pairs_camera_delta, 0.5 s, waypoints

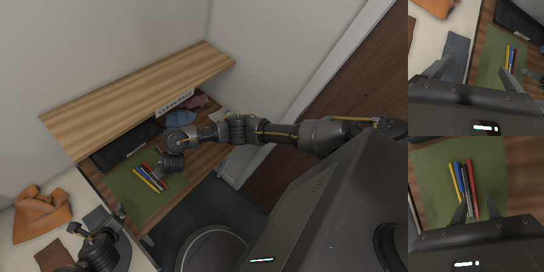R -194 153 834, -41 31 86, 63 -59 51, 40. L -334 286 666, -38 -3 92, 68 -68 26, 110. Camera 868, 13 -56 -82

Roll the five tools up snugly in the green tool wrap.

R: position x=+11 y=-8 z=-1 rotation rx=+1.8 ry=-2.0 rz=-0.3 | L: position x=+0 y=+0 z=+0
